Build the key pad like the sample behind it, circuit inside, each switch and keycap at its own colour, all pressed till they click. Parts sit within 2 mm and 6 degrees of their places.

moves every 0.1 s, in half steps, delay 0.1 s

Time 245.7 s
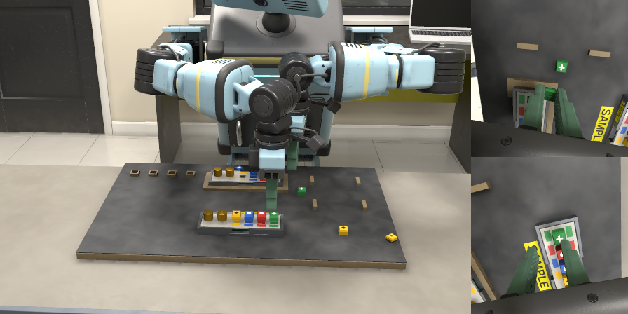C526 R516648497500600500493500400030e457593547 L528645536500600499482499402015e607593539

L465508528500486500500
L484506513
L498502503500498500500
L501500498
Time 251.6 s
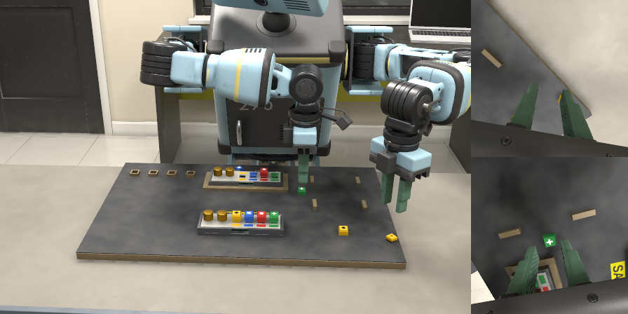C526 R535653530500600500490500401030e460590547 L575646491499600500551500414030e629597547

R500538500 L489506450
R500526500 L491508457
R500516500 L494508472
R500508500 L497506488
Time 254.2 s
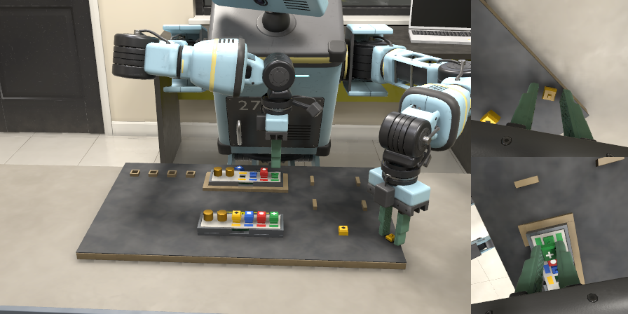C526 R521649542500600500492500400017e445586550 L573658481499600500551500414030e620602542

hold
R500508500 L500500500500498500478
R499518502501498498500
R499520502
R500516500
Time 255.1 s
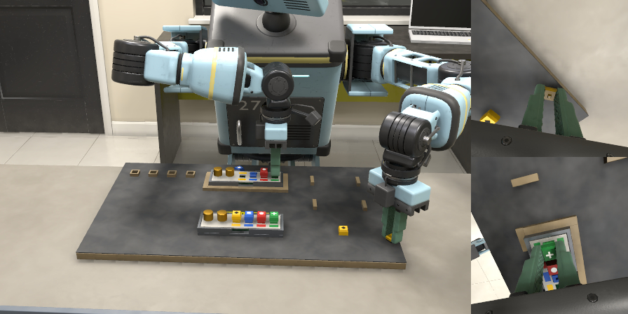C526 R521654542500600501493501400017e445589549 L573657481499600500552500414014e620602542

R500528500
R500536500
hold
R499534502502500501500
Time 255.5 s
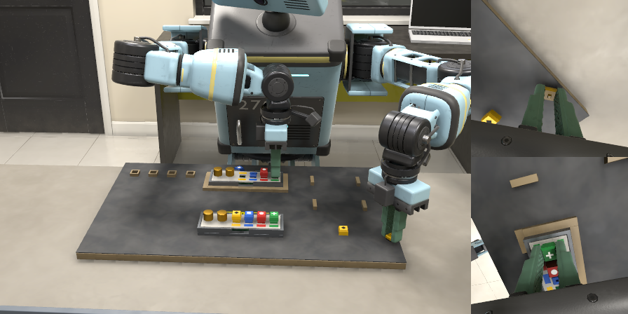C526 R521655542501600500493500400018e445590549 L573657481499600500552500414014e620602542

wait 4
L501502496
hold
L501502496
hold
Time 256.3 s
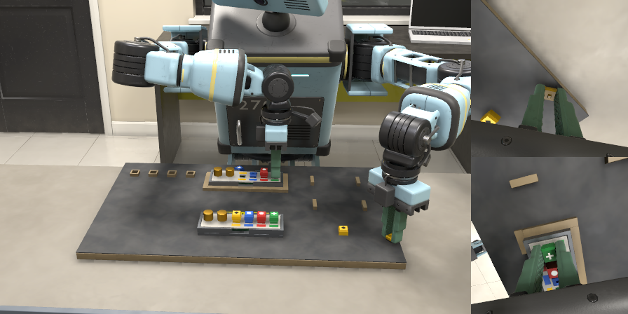C526 R521655542501600500492500400017e445590549 L573657481499600500551500414014e620603542

hold
R499518502
R499504502502500501513
R499502502
hold
R500498500
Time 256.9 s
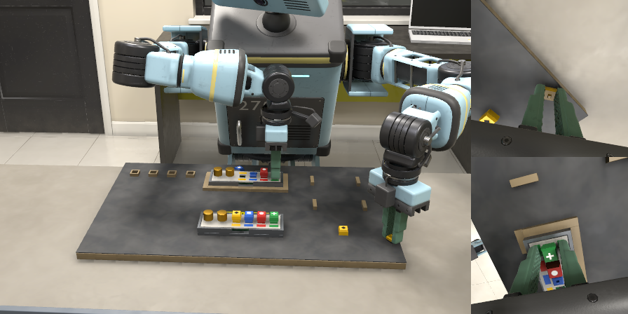C526 R521655543500600500493500400030e445590549 L573657481499600500551501414014e620603542

L500498500
L500480500
R500498500 L496460502500502500500
R500480500 L486448512500504500500
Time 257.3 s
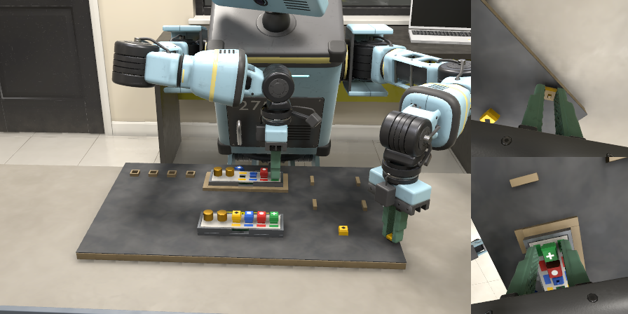C526 R521655543500600500493500400030e445590549 L573656481499600500552500414014e620602542

R497464500 L470446528500508500500
R483468505500494500500e484478510 L445460550500514500500
R466482511500488500496 L421482570501520498500
R436488523501476498500 L407494582501524498500
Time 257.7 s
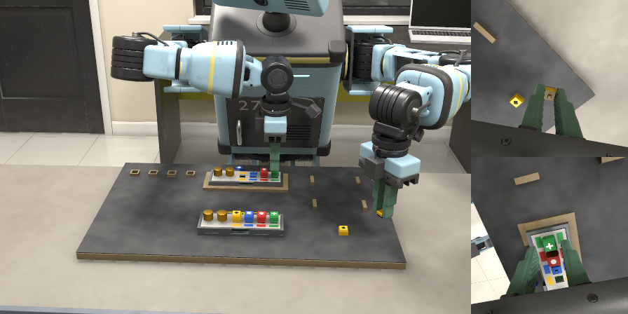C526 R520649543500600500494500400030e443587550 L566645487499600499546500411014e620597543

R410488530501466498500 L400496587500524500500e471486492
R393492538502462501500 L398496590502524501500e463482491
R388494541500458503500 L398498590502524501500e453488488
R386496540500458500500 L400500587502526501500e442490487
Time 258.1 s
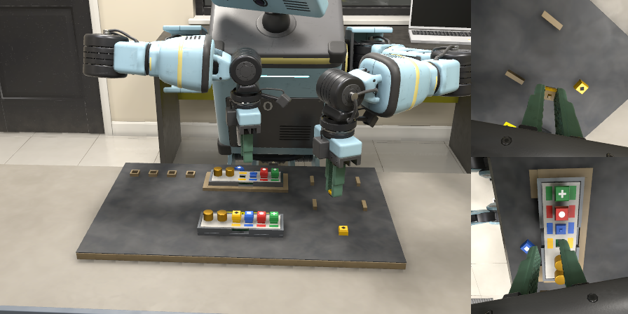C526 R502647549500600501517501401026e425587557 L545644505500600499529499404014e614594541

R386500540500458500500 L400502587502526501500
R390504538502460501500e403524587 L399502588500524500500
R400506536502462501500e416524589 L401502590500524500500
R426508526502472501500e442524569 L406506583502524501500
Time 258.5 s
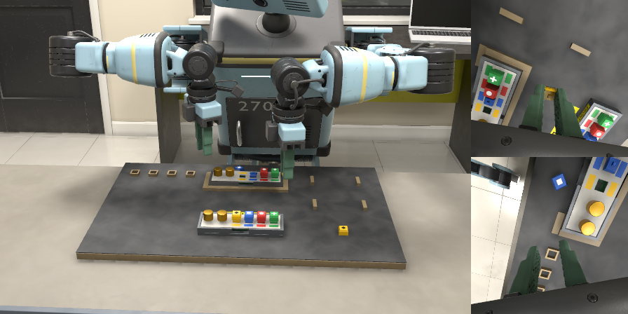C526 R477647558501600500547500412026e402592575 L523644525500600499510499401014e599592538

R455510515502484501500e467514545 L415508575502522501500
R479506507502492501500e487508520 L438508555500516500500
Re495500506 L460506534500510500500
L482506516
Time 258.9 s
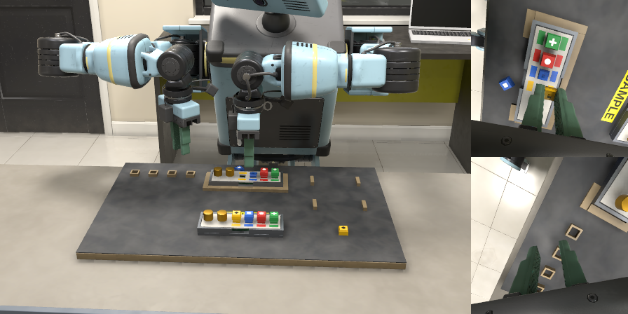C526 R466648562501600501560500420026e393596586 L505646541500600499494499400014e582592538

hold
L501500498
hold
hold
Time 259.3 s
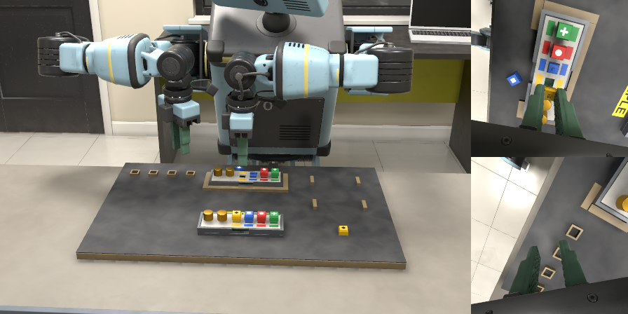C526 R466648562500600501560501420026e393595586 L502646543500600500492500400014e579592538

hold
L500500500
L500500503
hold
L500500500
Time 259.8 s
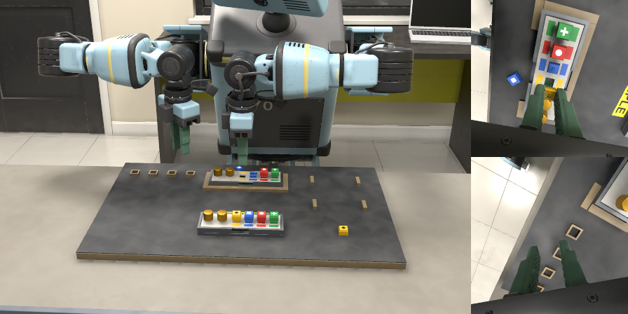C526 R466648562500600501560501420026e393595586 L502646543500600500492500400014e579592538

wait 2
L500510500
L500522500
L500528500
L500526500
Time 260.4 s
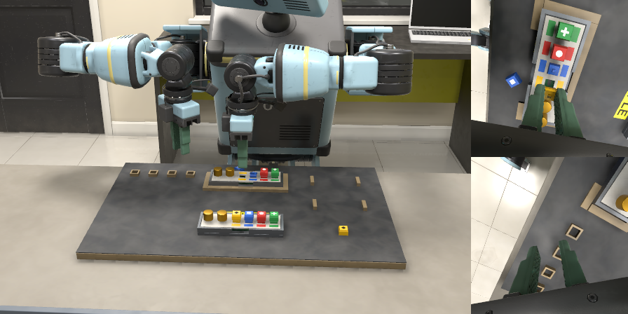C526 R466648562500600501560501420026e393595586 L502648543500600500492500400014e579593538

L500520500
L500516500
L500516500
L500518500
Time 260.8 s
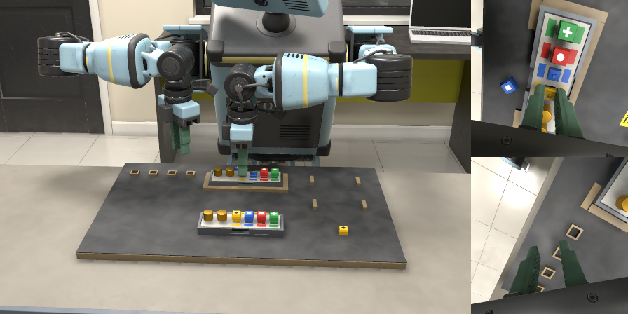C526 R466648562500600501560501420026e393595586 L502653543500600500492500400014e579596537

L500522500
L500530500
L500532500
hold
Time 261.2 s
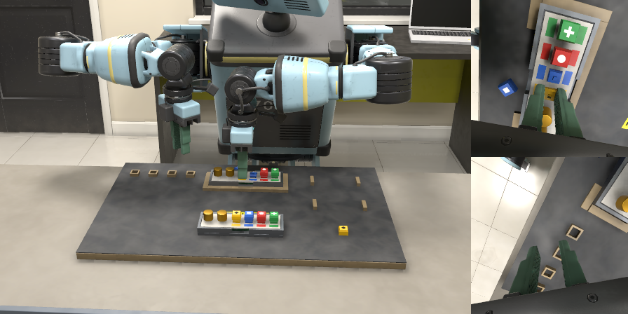C526 R466648562500600501560501420026e393595586 L502655543499600499493499400015e579597537

hold
L501516498
L501504498501500498516
L501502498
L500502500
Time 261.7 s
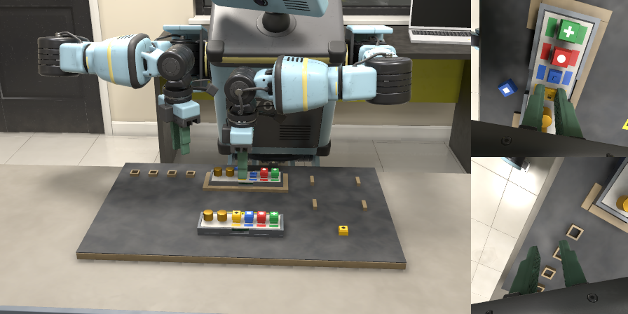C526 R466648562500600501560501420026e393595586 L502655543500600500492500400016e579597537

hold
L499498502
L500480500
L501462498e505476504
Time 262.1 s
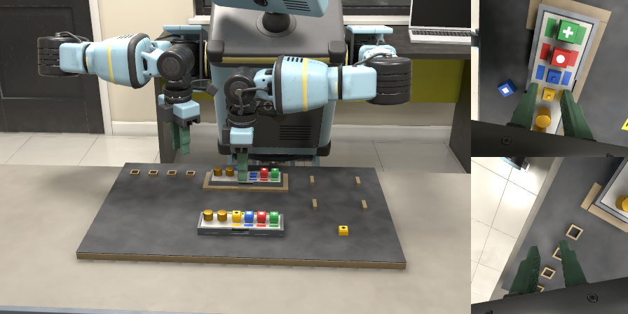C526 R466648562500600501560501420026e393595586 L502655543500600500492500400030e579597537

L512462489e513476503
R503500500 L524472473e530482501
R520496498 L547482448
R539490496 L566490427500502500500
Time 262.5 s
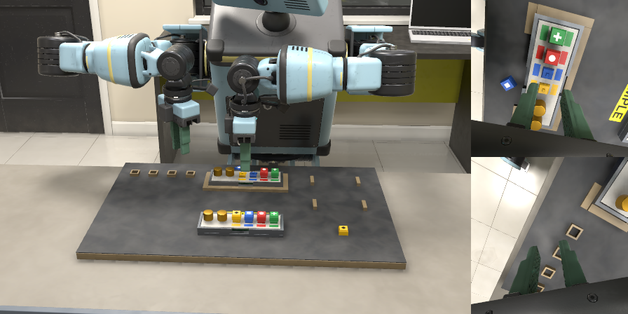C526 R466648562500600501560501420026e393595586 L505647540500600500492500400030e582593538

R576490491 L577494413
R606496489 L582496409500502500500
R618506489e604474404 L582498409
R614512491 L582500409
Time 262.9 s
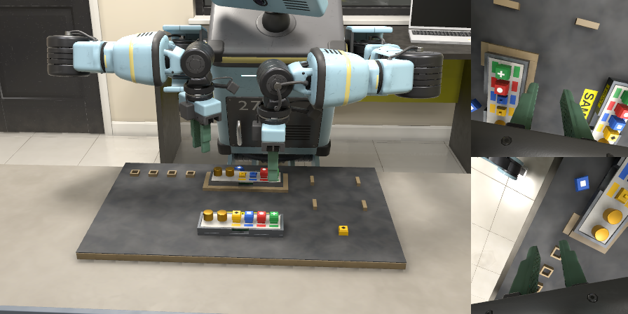C526 R481647560500600501560501420026e405591571 L521645522500600500491500400030e597595537

R586514494 L581502408500502500500e543504506
R555514495498500499500 L581504408
R524510496 L577504413
R506502499 L571508421
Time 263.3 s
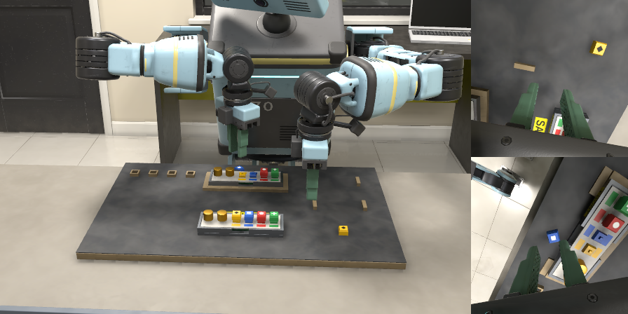C526 R501649559500600501560501420026e424589558 L539646502499600501490501401030e607596539

L552510441498502499500
L531510464
L512506484
L504502495
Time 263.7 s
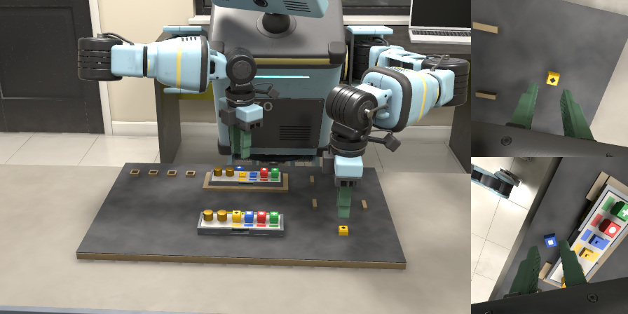C526 R501650559500600501560501420026e424589557 L551648489499600500489500401030e609599539

L500500500
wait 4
L499500502
hold
hold
hold
R501520498 L500518500
